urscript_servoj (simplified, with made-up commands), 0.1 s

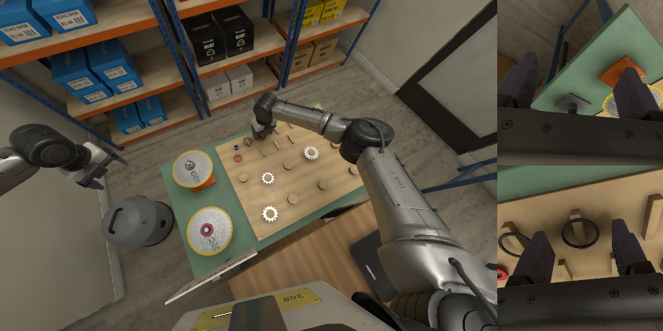R joints 69 24 -90 68 75 -75 32, 609 -152 32, 0 0 -100, 24 -97 0, 65. L joints 96 69 -105 112 88 -80 -93, 460 380 203, 0 0 -100, 70 -71 0, 85. Torso joints 393. Base. Camera 215 -11 688, 35 -7 -93, -19 -98 0
right: servoj([1.2017, 0.4175, -1.5640, 1.1905, 1.3065, -1.3171, 0.5616])
right: rq_move(79)
left: servoj([1.6783, 1.2048, -1.8406, 1.9498, 1.5415, -1.3988, -1.6209])
left: rq_move(24)
set_torso([0.393])
set_base([0.000, 0.000, 0.0000])

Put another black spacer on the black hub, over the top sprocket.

right: servoj([1.1883, 0.4088, -1.5648, 1.1709, 1.2997, -1.3039, 0.5534])
